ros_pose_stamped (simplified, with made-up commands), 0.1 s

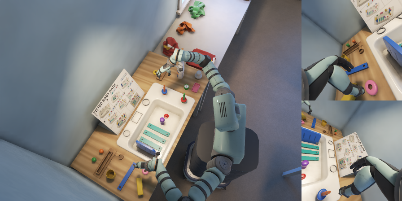R 497 -306 393, 0 0 -100, 91 42 0, 57, tips 12 5 105, 18 74 106, 3 74 106. L 511 294 206, 0 -1 -100, -99 -14 0, 55, tips 13 -5 105, 18 -72 105, 4 -73 105. Base. Camera 299 498 1597, 18 -44 -88, -97 -24 -8
right_pose: {position: {x: 0.4973, y: -0.3058, z: 0.3935}, orientation: {x: -0.539, y: -0.842, z: -0.002, w: 0.000}}
right_gripper: {position: 0.0566}
right_thumb: {thumb_x: 0.0125, thumb_y: 0.0047, thumb_z: 0.1048}
right_index: {index_x: 0.0178, index_y: 0.0739, index_z: 0.1057}
right_middle: {middle_x: 0.0034, middle_y: 0.0740, middle_z: 0.1056}
left_pose: {position: {x: 0.5111, y: 0.2936, z: 0.2061}, orientation: {x: 0.756, y: -0.654, z: 0.002, w: 0.004}}
left_gripper: {position: 0.0546}
left_thumb: {thumb_x: 0.0129, thumb_y: -0.0054, thumb_z: 0.1045}
left_index: {index_x: 0.0178, index_y: -0.0725, index_z: 0.1050}
left_middle: {middle_x: 0.0035, middle_y: -0.0727, middle_z: 0.1053}
base: {forward: 0.0000, left: 0.0000, turn_left: 0.000}

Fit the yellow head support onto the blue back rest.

right_pose: {position: {x: 0.4974, y: -0.3059, z: 0.3934}, orientation: {x: -0.539, y: -0.842, z: -0.002, w: 0.000}}
right_gripper: {position: 0.0569}
right_thumb: {thumb_x: 0.0125, thumb_y: 0.0046, thumb_z: 0.1048}
right_index: {index_x: 0.0178, index_y: 0.0740, index_z: 0.1057}
right_middle: {middle_x: 0.0034, middle_y: 0.0742, middle_z: 0.1056}
left_pose: {position: {x: 0.5142, y: 0.3412, z: 0.1917}, orientation: {x: 0.784, y: -0.621, z: 0.000, w: -0.002}}
left_gripper: {position: 0.0541}
left_thumb: {thumb_x: 0.0121, thumb_y: -0.0051, thumb_z: 0.1045}
left_index: {index_x: 0.0179, index_y: -0.0723, index_z: 0.1050}
left_middle: {middle_x: 0.0035, middle_y: -0.0725, middle_z: 0.1053}
base: {forward: -0.0001, left: -0.0002, turn_left: 0.001}
